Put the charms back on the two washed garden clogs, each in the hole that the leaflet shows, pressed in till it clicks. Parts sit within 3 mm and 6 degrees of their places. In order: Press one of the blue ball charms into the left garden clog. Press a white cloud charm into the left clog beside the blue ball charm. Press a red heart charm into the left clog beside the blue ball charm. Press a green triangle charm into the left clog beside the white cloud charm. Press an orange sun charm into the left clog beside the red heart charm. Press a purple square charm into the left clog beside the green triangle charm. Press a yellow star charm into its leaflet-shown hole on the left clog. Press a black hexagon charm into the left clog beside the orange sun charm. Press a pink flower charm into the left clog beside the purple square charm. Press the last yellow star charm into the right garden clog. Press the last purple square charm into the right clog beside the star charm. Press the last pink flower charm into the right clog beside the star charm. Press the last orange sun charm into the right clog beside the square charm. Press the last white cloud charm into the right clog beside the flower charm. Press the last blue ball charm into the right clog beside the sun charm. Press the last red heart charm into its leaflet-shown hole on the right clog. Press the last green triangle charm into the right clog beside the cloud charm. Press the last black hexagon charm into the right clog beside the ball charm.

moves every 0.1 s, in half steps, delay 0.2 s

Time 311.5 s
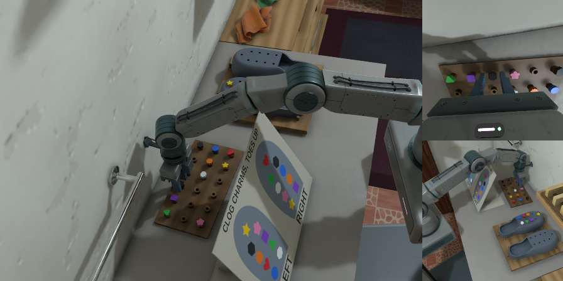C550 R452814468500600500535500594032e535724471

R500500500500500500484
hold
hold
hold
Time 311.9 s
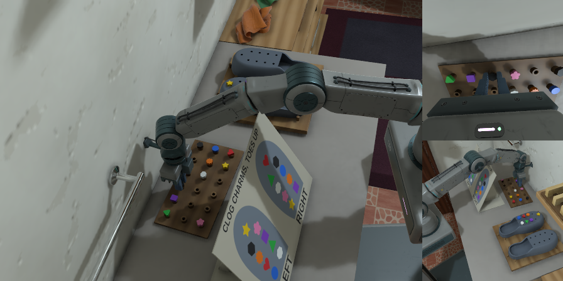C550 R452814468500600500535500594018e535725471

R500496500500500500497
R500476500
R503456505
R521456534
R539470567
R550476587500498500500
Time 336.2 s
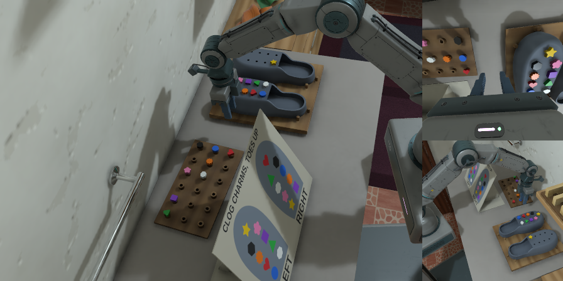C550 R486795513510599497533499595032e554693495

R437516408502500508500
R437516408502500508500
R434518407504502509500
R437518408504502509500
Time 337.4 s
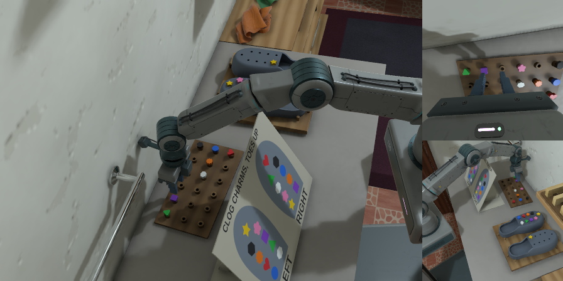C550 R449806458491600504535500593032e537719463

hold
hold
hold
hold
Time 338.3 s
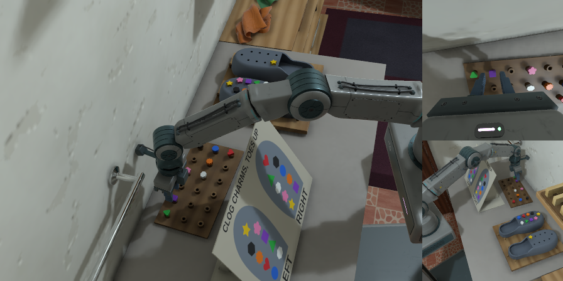C550 R447811456491600504535500594032e536723462

R500510500
hold
hold
R500498500500498500483
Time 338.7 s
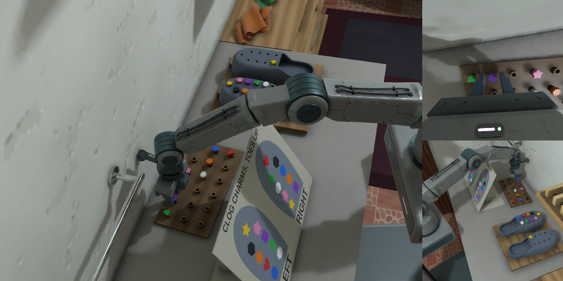C550 R447814456491600504535500594032e535725462

hold
R500500500500500500500
R500500500500500500497
R500496500
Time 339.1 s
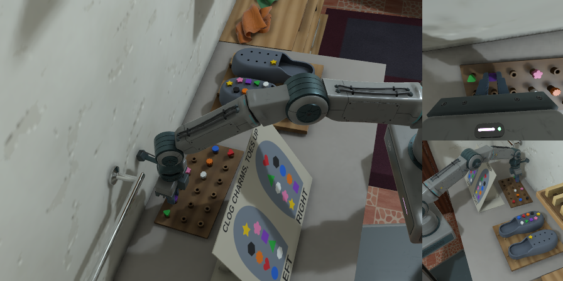C550 R447814456491600503535500594017e535725462

R500476502
R504458507
R519458537
R535474570e524434548
R549478591e529428561
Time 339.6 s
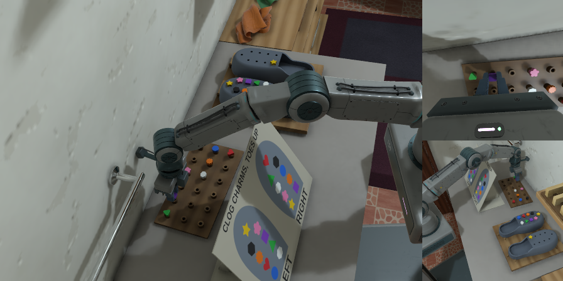C550 R448808457491600503535500594017e537718464

R554478596500498500500
R556476594
R556476595
R556476595
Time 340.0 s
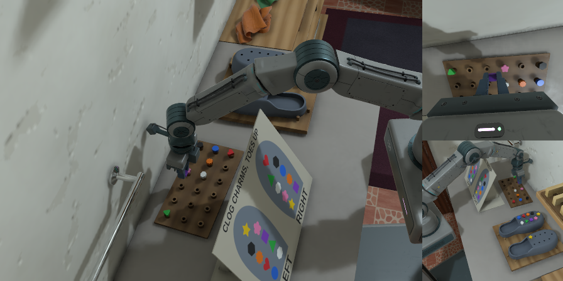C550 R458803476490599503534500594017e544704476

R558476595
R559476593500498500500
R561478592
R561478590
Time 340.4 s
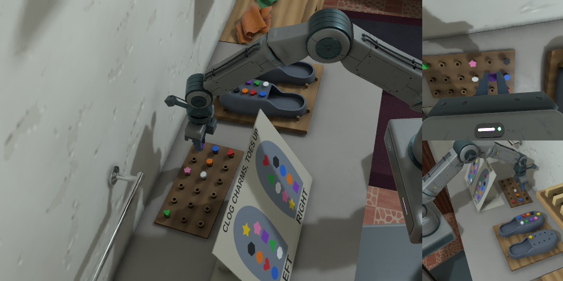C550 R469798496490599503534500594017e552693487

R561480590500498498500
R561480592
R564482594
R563482592
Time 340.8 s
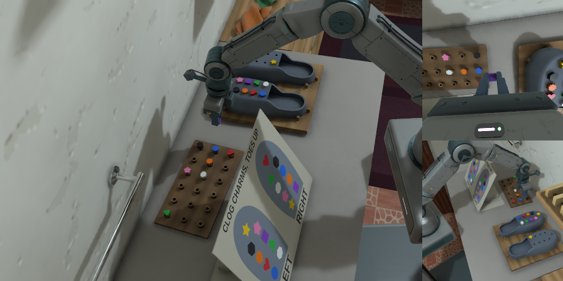C550 R482794515490600503532500595017e561686497

R565484589
R565486589502498500500
R565488591
R563488592
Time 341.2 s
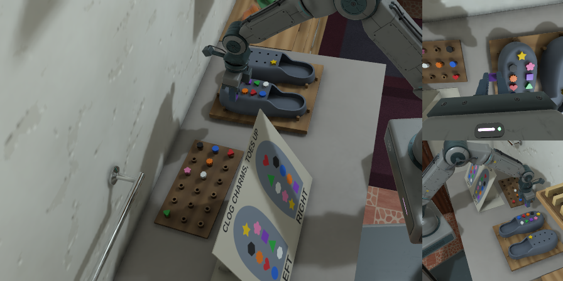C550 R496790535491600503532500595017e571682505

R563492592
R565494591500498500500e543500549
R565496591
R564498594
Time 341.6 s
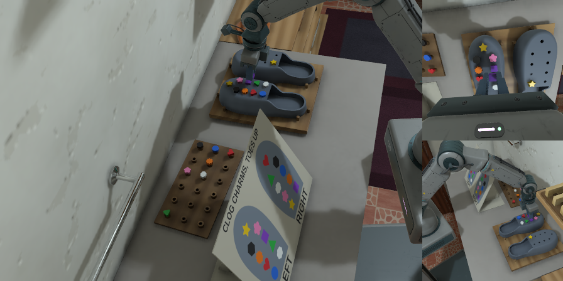C550 R509788554490599503531500595017e579681514

R561500590
R552504578
R542504564500498500500
R527504543
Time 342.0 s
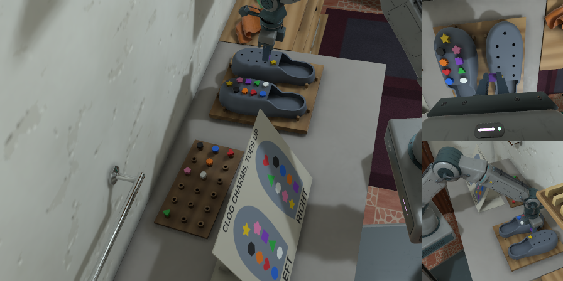C550 R522788573490599503530500595017e586683523

R517504527
hold
R503500503
hold
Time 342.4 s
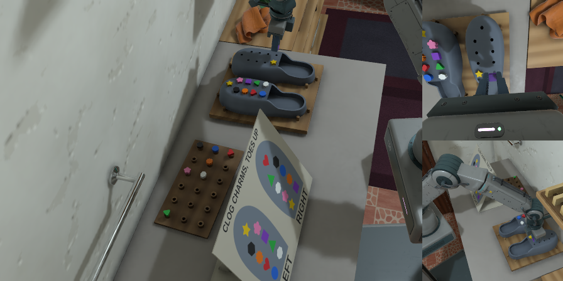C550 R528789582490599503529500596017e588685527

hold
R498516500
R498534499500500500492
R498538499500500500492
R500530500500500500492
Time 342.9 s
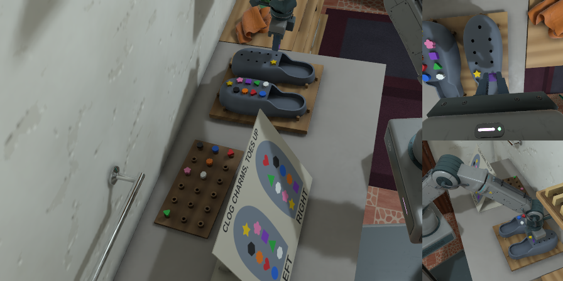C550 R528791582490599503529500596017e587686528

R500526500
R500530500
R500530500
R498534500
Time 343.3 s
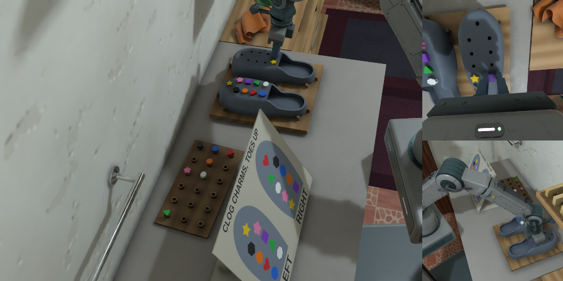C550 R528797582490599503529500596017e586688529

hold
R500532500
R500514500
R500498500
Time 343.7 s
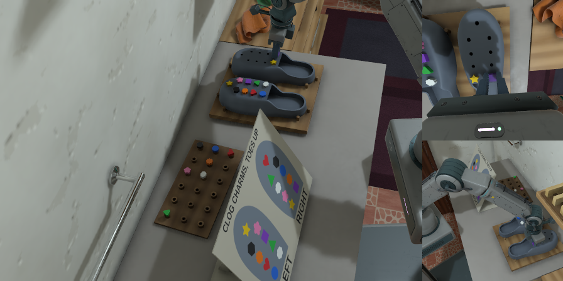C550 R528797582490599504529499596016e586688529

R500494500
R500492498
R500494498
hold
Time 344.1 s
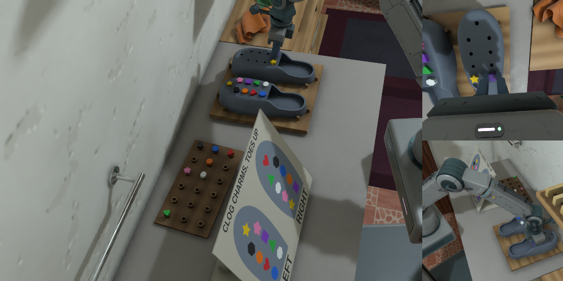C550 R528796582490599503529500596016e586688529

hold
hold
R500502502
R500504502500502500516
hold
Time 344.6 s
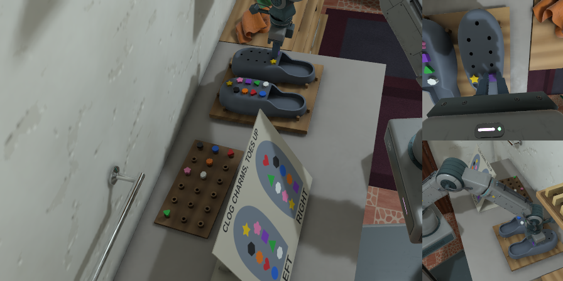C550 R528796582490599503529500596016e586688529

hold
hold
R500498500
R500484500
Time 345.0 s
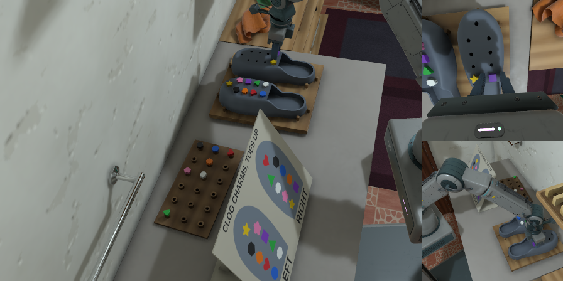C550 R528796582491599503530500595032e586688529

R497470495
R477470466
R455482435500500498500
R440492414499500496500
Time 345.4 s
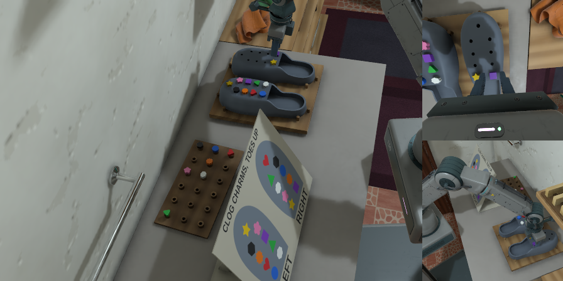C550 R526792580490599503530500595032e586686526

R437496410499502496500
R437500408
R437502408498502499500
R436502406
